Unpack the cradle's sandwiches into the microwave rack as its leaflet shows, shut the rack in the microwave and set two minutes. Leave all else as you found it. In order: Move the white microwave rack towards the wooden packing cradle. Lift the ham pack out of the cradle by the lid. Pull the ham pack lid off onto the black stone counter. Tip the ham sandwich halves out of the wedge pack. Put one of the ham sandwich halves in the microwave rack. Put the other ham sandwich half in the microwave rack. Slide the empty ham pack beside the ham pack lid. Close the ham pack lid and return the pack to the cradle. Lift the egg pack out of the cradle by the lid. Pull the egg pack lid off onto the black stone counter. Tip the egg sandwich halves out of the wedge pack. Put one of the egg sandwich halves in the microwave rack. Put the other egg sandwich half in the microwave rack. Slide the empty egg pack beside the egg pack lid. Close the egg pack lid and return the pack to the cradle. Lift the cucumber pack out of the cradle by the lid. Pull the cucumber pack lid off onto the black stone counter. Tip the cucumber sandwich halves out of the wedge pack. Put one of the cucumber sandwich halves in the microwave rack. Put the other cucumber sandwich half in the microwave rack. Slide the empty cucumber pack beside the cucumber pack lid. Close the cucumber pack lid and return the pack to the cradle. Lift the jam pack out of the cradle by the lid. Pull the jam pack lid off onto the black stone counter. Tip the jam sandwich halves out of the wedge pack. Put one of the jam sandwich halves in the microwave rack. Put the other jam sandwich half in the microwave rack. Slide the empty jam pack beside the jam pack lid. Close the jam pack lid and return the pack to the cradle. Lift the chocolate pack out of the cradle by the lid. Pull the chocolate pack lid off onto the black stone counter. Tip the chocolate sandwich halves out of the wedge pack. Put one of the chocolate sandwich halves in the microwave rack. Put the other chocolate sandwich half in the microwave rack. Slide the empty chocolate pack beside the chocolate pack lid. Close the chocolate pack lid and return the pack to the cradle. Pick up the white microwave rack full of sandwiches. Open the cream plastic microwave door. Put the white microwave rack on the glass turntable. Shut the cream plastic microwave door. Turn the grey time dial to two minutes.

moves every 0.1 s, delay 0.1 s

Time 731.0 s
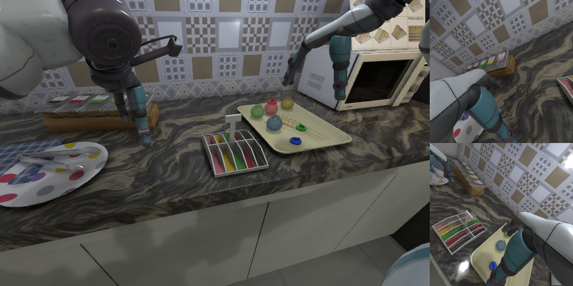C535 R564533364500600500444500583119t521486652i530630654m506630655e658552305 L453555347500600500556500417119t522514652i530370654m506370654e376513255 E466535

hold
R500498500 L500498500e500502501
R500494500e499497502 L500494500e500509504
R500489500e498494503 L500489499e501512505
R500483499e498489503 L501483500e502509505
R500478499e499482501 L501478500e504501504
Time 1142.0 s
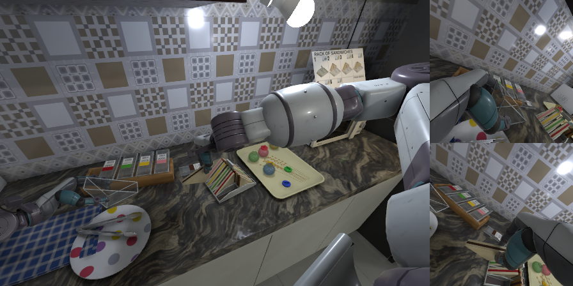C535 R493607370499600510461491592006t522540653i524576655m509556579e618533349 L403624354582546533537500407051t523477653i530405655m505406655e380632202 E466535

R516510505508498482500
R516510505508498482500
R517511504509498482500e482503511
R517511504509498482500e481504511
R517512504508498482500
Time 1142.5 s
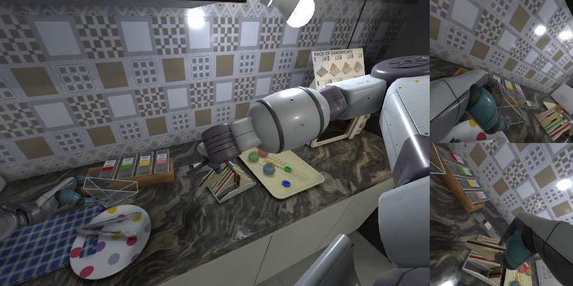C535 R503611374529593524455491589006t523540653i524576655m509556579e610531354 L403624354582546533537500407051t523477653i530405655m505406655e380632202 E466535

R516511505508498483500
R513510503507498486500
R509506502505499490500
R505504501503500494500
R502502501502500497500
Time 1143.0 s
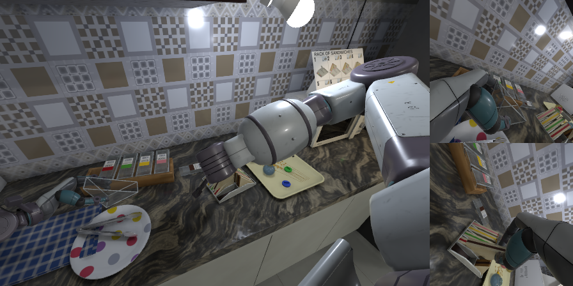C535 R512616376550579536450493586006t523540653i524576655m509556579e603532358 L403624354582546533537500407051t523477653i530405655m505406655e380632202 E466535

R501501500501500498500
hold
R500500500
hold
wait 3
R503509504500502500500t500506498i501492497
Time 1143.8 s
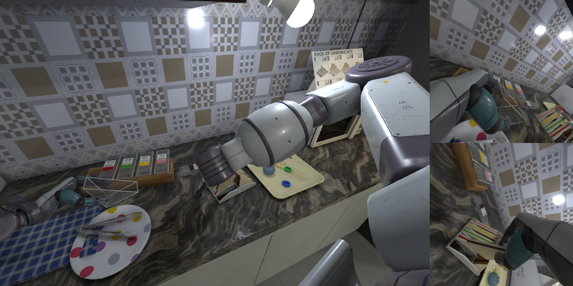C535 R513616376553576537450493586006t523540653i524576655m509556579e601533359 L403624354582546533537500407051t523477653i530405655m505406655e380632202 E466535

R506519507501504500500
R506529507502504499500e493519505 Lt502462489
R504533504503503497500e487524507
R501530501503501496500e484520508
R499523500503500497500e485512507
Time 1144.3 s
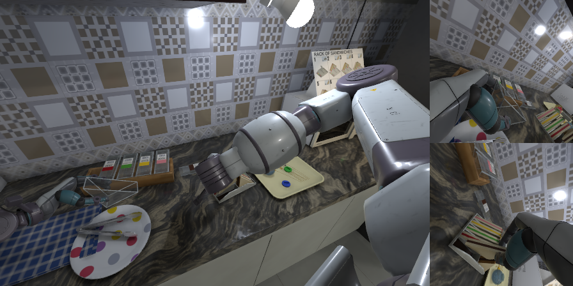C535 R515626379556574536454492589006t522539653i524575654m509556579e598539361 L403625354582546533537500407051t522477653i530405655m505406655e379632202 E466535

R499517499501500499500e491507504
R500512500500500501500
R502508501498500504500
R504506501497500505500
R504504501497500506500
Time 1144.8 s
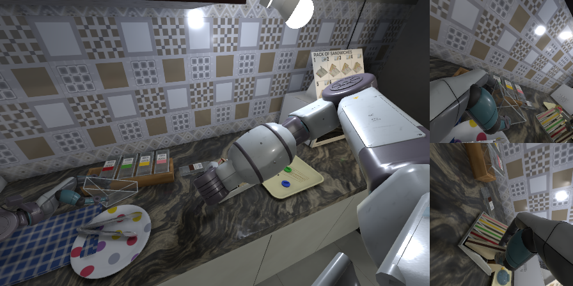C535 R515635379557574537455491589006t522539653i524575654m509556579e595544363 L402625354582546533537500407051t522477653i530405655m505406655e380632203 E466535

R503502501497500506500e521506491
R503502502497499506500
R503502502497499505500e521508490
R503501502498500504500
R503502501498500504500
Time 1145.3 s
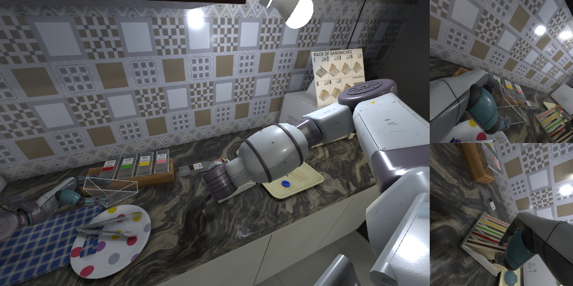C535 R516637380549581533455492589006t522539653i524575654m509556579e604546359 L402625354582546533537500407051t522477653i530405655m505406655e379632203 E466535

R501500501498500503500
R501500501499500502500
hold
R500501500500500501500
hold
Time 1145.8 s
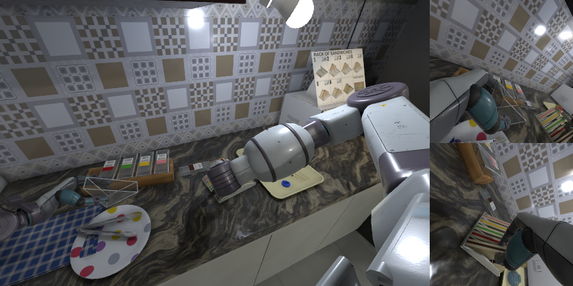C535 R517638380546583531455492589006t522539653i524575654m509556579e608547356 L402625354582546533537500407051t522477653i530405655m505406655e379632202 E466535

R500500500
Rt500505499i501495499
Rt500502500i500498500
Rt500499500i500501500
hold
Rt500499500
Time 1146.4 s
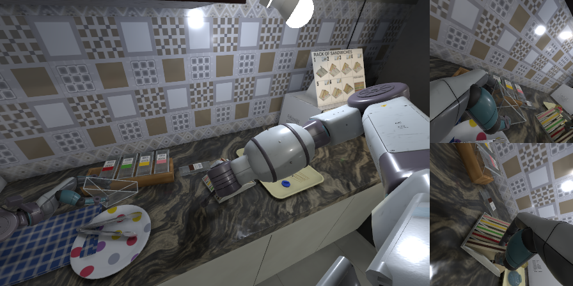C535 R517638380546584531455492589007t522538653i524576655m509556579e608547356 L402625354582546533537500407051t522477653i530405655m505406655e380632202 E466535

Rt500499500i500501500
Rt500497500i499503500
Rt500493500i499508500m500498503
Rm500499504
Rt499496500m500499509
